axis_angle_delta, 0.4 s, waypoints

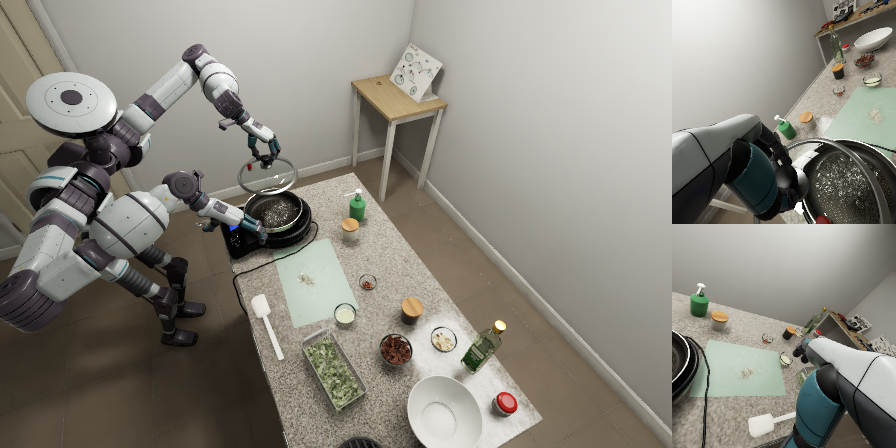R 640 -302 1237, -1 1 -100, 98 -18 -1, 119, tips 20 -42 133, 30 158 131, 6 158 133. L 680 129 1244, 0 0 -100, -100 9 0, 32, tips 21 -30 153, 33 -83 155, 9 -82 155. Base. Camera 969 -1071 2128, 1 68 -73, 100 0 1

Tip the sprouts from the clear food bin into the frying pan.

right position: 1.3 -1.4 -0.7; rotation: -0.59 -0.19 0.78 2.6; thumb: 0.2 0.5 0.5; index: 0.0 -0.6 0.6; middle: 0.0 -0.5 0.6
left position: -0.9 2.0 0.1; rotation: -0.01 0.00 1.00 1.5; gripper: 1.7; thumb: 0.3 -3.1 -1.0; index: -0.3 1.9 -0.6; middle: 0.0 1.2 -0.4
base: 0.0 0.0 0.0
